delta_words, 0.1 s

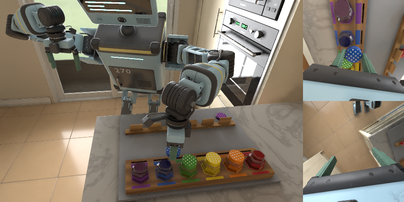R -380 353 762, 0 100 0, 98 0 -20, 110. L 73 482 405, 0 100 1, 12 -1 99, 48. Base. Camera 608, 0 58 82, 100 0 0

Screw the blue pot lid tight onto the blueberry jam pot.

R right 0 L left 22 down 2 near 24 tipnear 1 ccw 19 close 10 B500500500
